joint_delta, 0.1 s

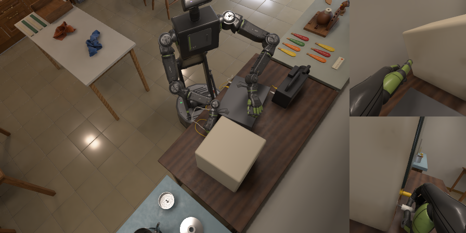R joints 45 7 -67 63 -13 -81 124, 624 -104 30, 47 2 -88, 50 -83 25, 0, tips 18 35 106, 19 56 108, 7 45 62, -10 43 56, -22 42 50. L joints 67 46 -86 97 23 -40 93, 605 143 158, 28 -39 -88, -96 -13 -25, 0, tips 64 -96 80, 23 -80 104, 5 -84 111, -13 -78 106, -32 -68 91. Torso joints 468. Base. Camera 1214 -354 1501, -49 2 -87, 29 95 -14

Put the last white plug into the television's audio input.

R501498500497500502500499t504522486i505479483r500500500l500500500 L500500500500500500500500t500500500i500500500m500500500r500500500l500500500 B500500500
